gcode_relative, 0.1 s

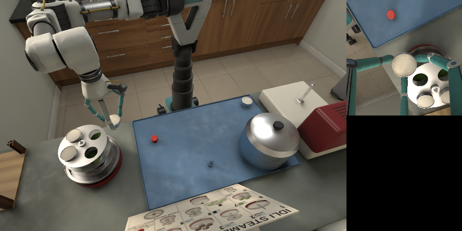R 470 -490 200, 0 1 -100, 49 -87 -1, 48, tips 0 -32 199, 27 16 200, -25 15 199. Base. Camera 922 -424 734, -58 21 -79, 36 93 -1

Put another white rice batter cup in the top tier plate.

G91 G1 X1.7 Y-15.7 Z-1.4 A0.0 B0.0 C0.0 S33.5
